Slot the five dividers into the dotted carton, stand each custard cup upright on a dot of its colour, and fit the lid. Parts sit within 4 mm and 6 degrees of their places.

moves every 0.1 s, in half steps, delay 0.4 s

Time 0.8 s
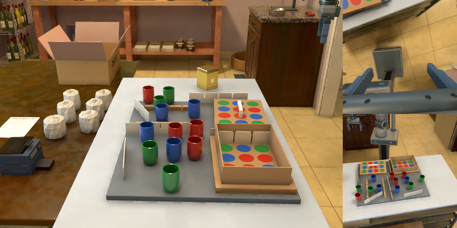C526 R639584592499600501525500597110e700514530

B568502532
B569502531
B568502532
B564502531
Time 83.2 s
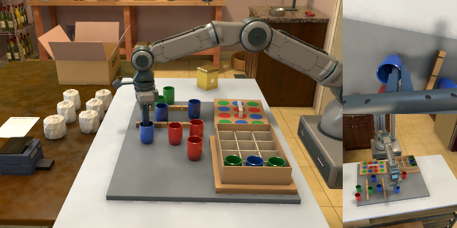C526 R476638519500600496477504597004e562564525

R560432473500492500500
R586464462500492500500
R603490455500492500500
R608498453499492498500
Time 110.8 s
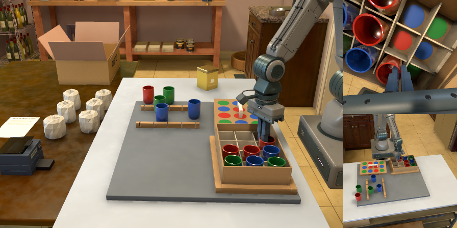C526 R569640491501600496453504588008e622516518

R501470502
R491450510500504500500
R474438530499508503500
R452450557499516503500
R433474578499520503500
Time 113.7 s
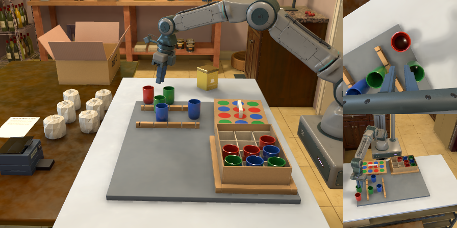C526 R482628596481598505546504589017e571559555

hold
R500500500
hold
hold
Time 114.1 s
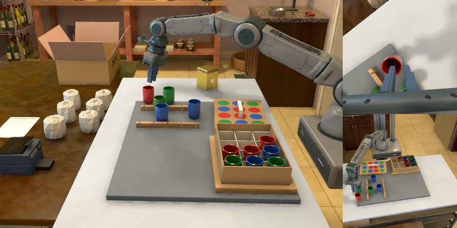C526 R476631603480598508552504585017e566572559

R500518500
R500536500
R500546500
R500540500
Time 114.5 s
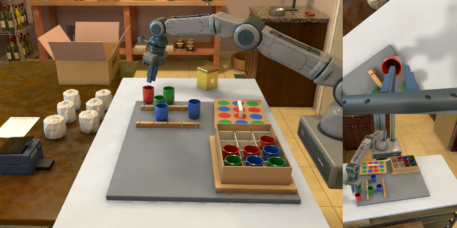C526 R476631603480598508552504585017e566571559

R502524499499500503500
hold
R500498500
hold
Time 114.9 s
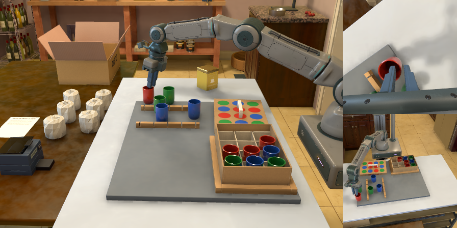C526 R476638603480598508552504585017e566572559

hold
R500500500500500500497
hold
R500500500500500500497
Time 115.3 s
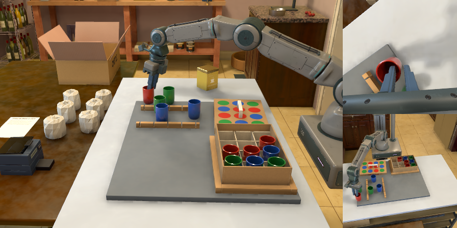C526 R476640603479597508552505585017e566572559

hold
R502500499500500500497
hold
R500500500500500500497
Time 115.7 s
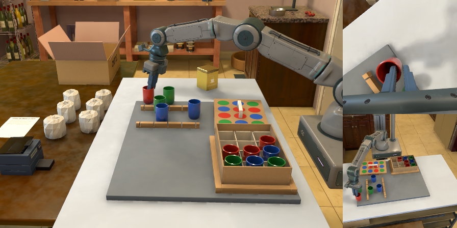C526 R476640603479597508552505585011e566572559

hold
R500498500
R500482500
R500458500
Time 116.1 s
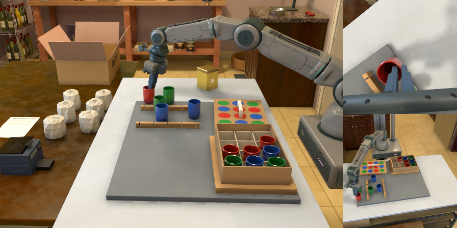C526 R476640603479597508552505585005e566572559

R502424499500496500507
R505402496500492500500
R515398483500484500500
R528412462500478500500
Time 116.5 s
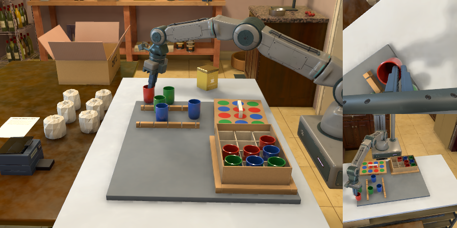C526 R476636603479597508552505585005e566571559

R546444438500478500500
R559476419500480500500
R566498410500480500500
R567500407499480498500
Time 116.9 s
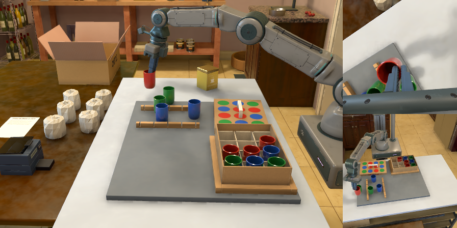C526 R479617600478597506543505590005e570562557

R569500406499480498500
R569500406499480498500
R569500406499480498500
R567500407499480498500
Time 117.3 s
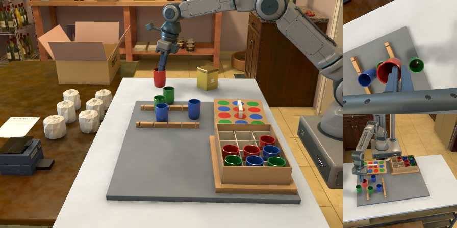C526 R491614582477597503530504595005e584541547

R567500407499480498500
R567500407500480500500
R567500407500482500500
R567500407499480498500
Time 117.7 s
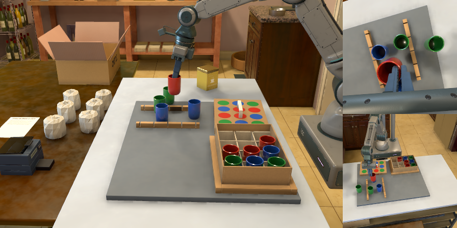C526 R504615563477597500516504599005e597528538

R567500407499480498500
R568500409499480498500
R568500409500480500500
R567500407500480500500
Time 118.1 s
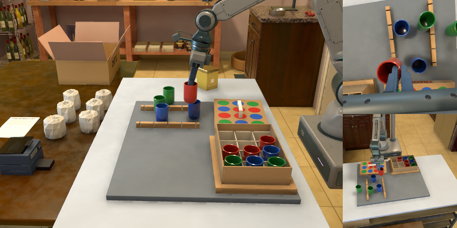C526 R518615544478597497502504600005e609521531

R567500407499480498500
R566498408499480498500
R566500408499480498500
R568500409500480500500
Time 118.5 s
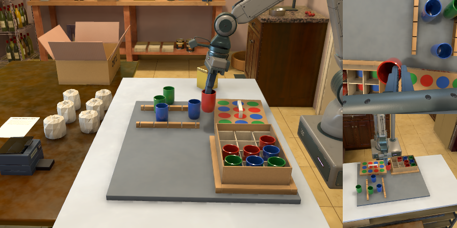C526 R531615525478597494488504599005e621516526

R565508412500482500500
R559516419498482501500
R543522441499486498500
R527522465499490498500
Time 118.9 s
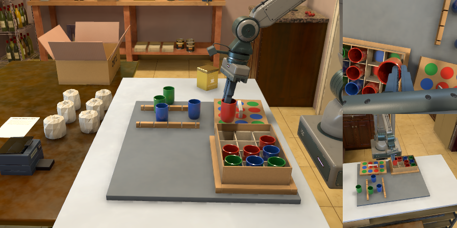C526 R545615506480598491474504597005e632514522

R511514485
R504506494
hold
hold
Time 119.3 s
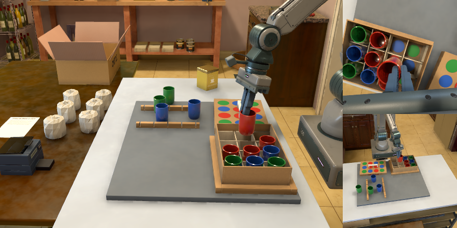C526 R554619493481598489465504594005e635513520

R499516503
R499534503
R498556501
R500566500
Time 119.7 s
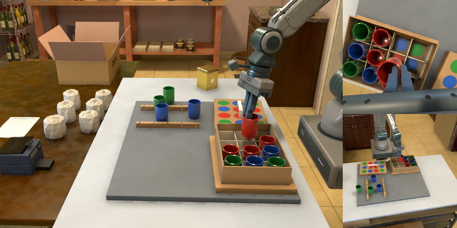C526 R554620492481598489464504593005e635513520

R500566500
R500556500
R500540500
R500526500
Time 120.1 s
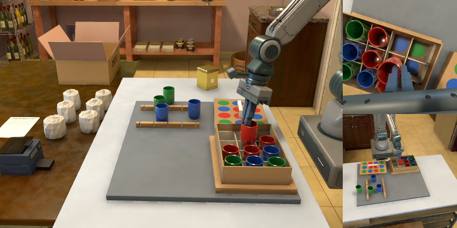C526 R554630492482598489464504593005e628515520

R501512502
hold
hold
hold
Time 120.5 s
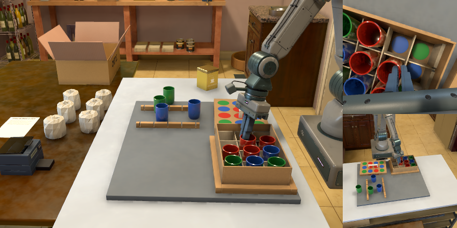C526 R554639492482598489464504593005e621516519

R500502500501500502512
hold
R500500500
hold
R500496500
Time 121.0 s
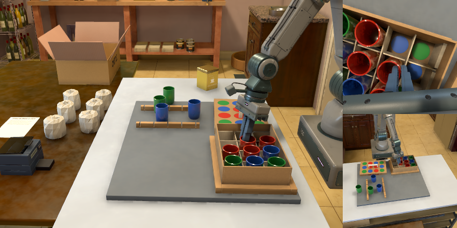C526 R554639492481598488464504593005e620516519

R500482500
R499466503
R491448519501500497500
R481442538
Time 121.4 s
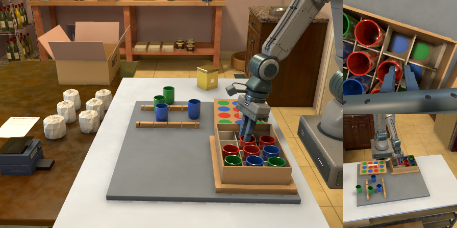C526 R554639492481597489464504593017e621516519

R467460566504500494500
R456484586506500493500
R449500595508500492500
R447502596506502493500
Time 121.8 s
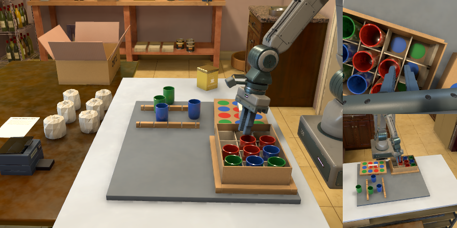C526 R552630496482598489464504593017e627515521

R451500596506502493500
R449500597508500492500
R449500597508500492500
R449502595508500494500
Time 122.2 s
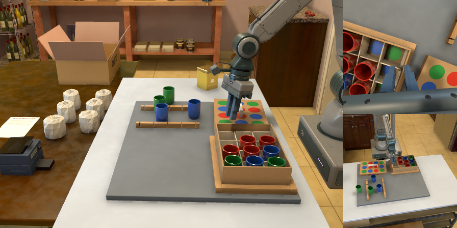C526 R543628514487599493465502594017e620516524

R449500597507500495500e450522536
R450502594507500495500e448526537
R452508592506500493500e449530534
R457516579507500495500e449532528
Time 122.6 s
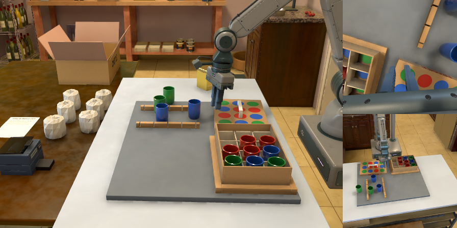C526 R534628531491600497465500594017e613519528

R467516557507500495500
R480514536
R492508518
hold
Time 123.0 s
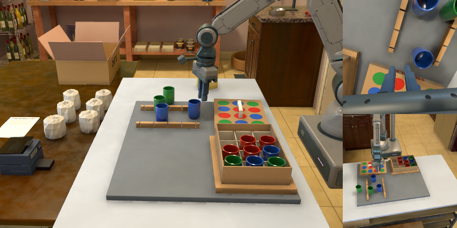C526 R523629552496600502465497593017e600526537

R500500500
hold
hold
hold
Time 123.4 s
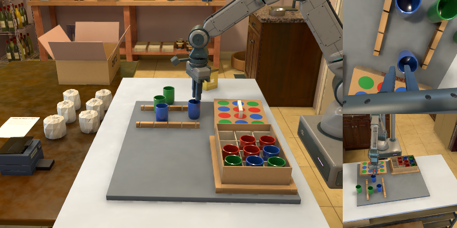C526 R521631558498600504465496593017e596528539

R501520497
R499540498
R499550498
R498540501
R502524499
